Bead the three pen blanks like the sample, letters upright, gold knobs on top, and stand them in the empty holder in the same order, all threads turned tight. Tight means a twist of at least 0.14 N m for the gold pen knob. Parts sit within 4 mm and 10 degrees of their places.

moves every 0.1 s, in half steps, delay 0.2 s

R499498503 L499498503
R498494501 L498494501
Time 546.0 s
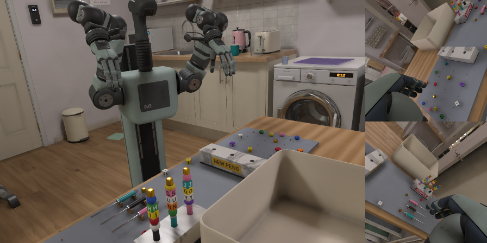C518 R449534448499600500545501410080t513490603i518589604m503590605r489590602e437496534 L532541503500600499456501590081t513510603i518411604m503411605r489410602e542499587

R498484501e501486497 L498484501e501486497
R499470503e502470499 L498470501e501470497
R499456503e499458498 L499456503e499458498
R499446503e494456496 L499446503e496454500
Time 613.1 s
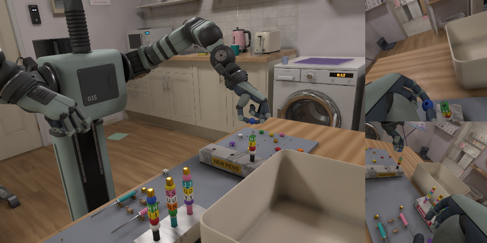C518 R441547385511594533595500468016t514519590i514559592m505536563r492534555e349510401 L541564423481590462403489523005t513474590i515450591m506462554r492464548e513505512

L494504474501500502500
L494508483
L497510495499500503500
L501514502
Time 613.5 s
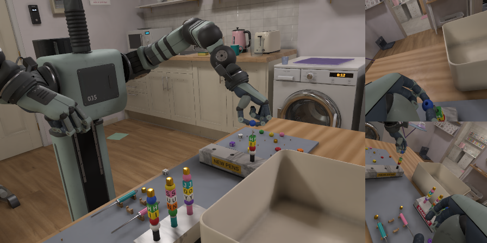C518 R441547385511594533595500468016t514519590i514559592m505536563r492534555e349510401 L540564419480590463403488523005t513474590i515450591m506462554r492464548e511505507

L500520504
L500524504t501498499i500503498
L500516504t500499500i500501500
Lt500501500i500499500
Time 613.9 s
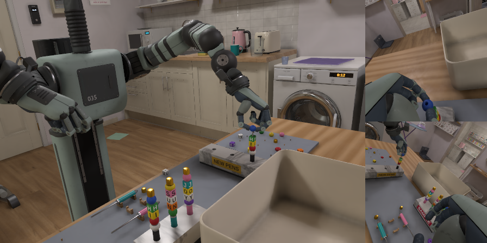C518 R441547385511594533595500468016t514519590i514559592m505536563r492534555e349510401 L540567418479590462404487523005t513474590i515450591m506462554r492464548e511507506

hold
Lt500501500i500499500
Lt500501500i500499500
L499498503t500504500i500497500
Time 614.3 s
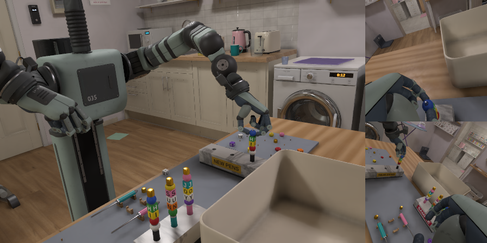C518 R441547385511594533595500468016t514519590i514559592m505536563r492534555e349510401 L540570418479590462404487523007t514475590i515449592m506462554r492464548e512508506

Lt499507501i499492500m500501502r500501502
Lt500506500m500500505r500501504
Lt500502500m500501506r500501505
Lm500500505r500501505
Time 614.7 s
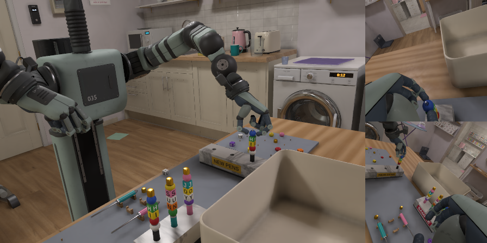C518 R441547385511594533595500468016t514519590i514559592m505536563r492534555e349510401 L540570418479590462404487523012t513479590i515446592m506463554r492464548e512508506

Lt501499500m500500504
Lr500501502
Lr500500501
hold
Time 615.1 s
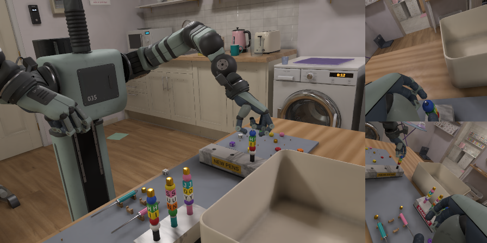C518 R441547385511594533595500468016t514519590i514559592m505536563r492534555e349510401 L540570418479590462404487523017t514481590i514441592m506463561r492466554e512508506

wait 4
L502500504
hold
hold
hold
L504486522
L513478545500502500500t500498500i500502500
L530494568498510496500i500502499e535504568
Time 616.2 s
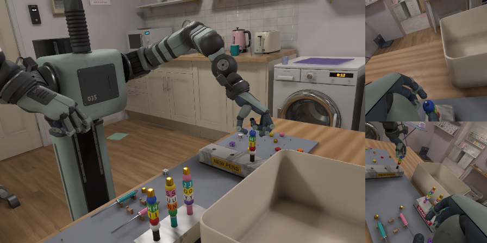C518 R441547385511594533595500468016t514519590i514559592m505536563r492534555e349510401 L540570418479590462404487523017t514481591i514441592m506463562r492466555e512508506

L545522580497520495500t500496499i500504498m500500498r500500498
L556542588496526495500t500501500i500501500m500500501r500500501
L559548589496528495500t500498499i500502499m500501500r500500499
L558550592496528495500t500501500i500499501m500500501r500500501
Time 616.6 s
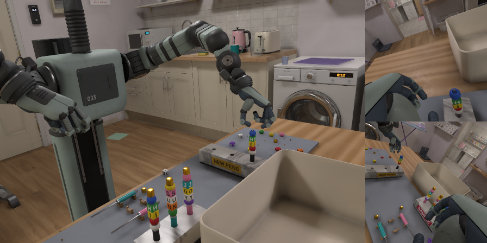C518 R441547385511594533595500468016t514519590i514559592m505536563r492534555e349510401 L546570430478590463405489530014t514479590i514443591m506463562r492466555e518509520

L558550592496528495500t500499500
L559550591496528495500t500500501
L559548589495526494500
L557546586495526494500
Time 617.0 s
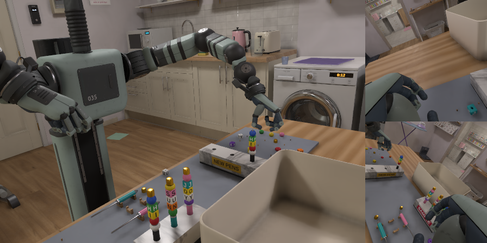C518 R441547385511594533595500468016t514519590i514559592m505536563r492534555e349510401 L558580449474590466413494549013t514478590i514443591m506463562r492466555e524516541

L552542581497524495500
L538532561498518496500
L524522540498512496500
L510510520499506498500
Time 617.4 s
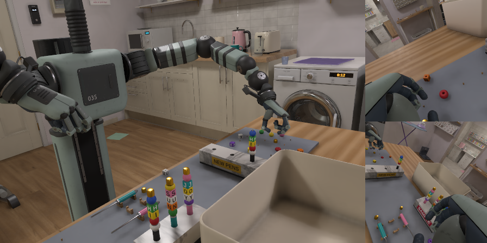C518 R441547385511594533595500468016t514519590i514559592m505536563r492534555e349510400 L571591468472591468424499565013t514478591i514443592m506463562r492466555e524523552

L502502508
L499498503500500500500
L498498501
hold
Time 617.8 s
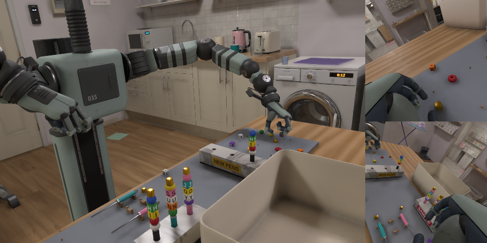C518 R441547385511594533595500468016t514519590i514559592m505536563r492534555e349510400 L574594473471591469427500569013t514478591i514443592m506463562r492466555e524525553

hold
L497498499
L496498497
hold
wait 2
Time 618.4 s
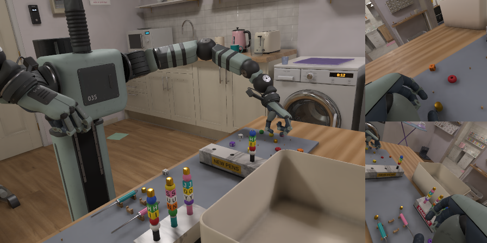C518 R441547385511594533595500468016t514519590i514559592m505536563r492534555e349510400 L574594473471591469427500569013t514478591i514443592m506463562r492466555e524525553

L495514489e503516492
L490530480
L492534484
L497526493
L497514499
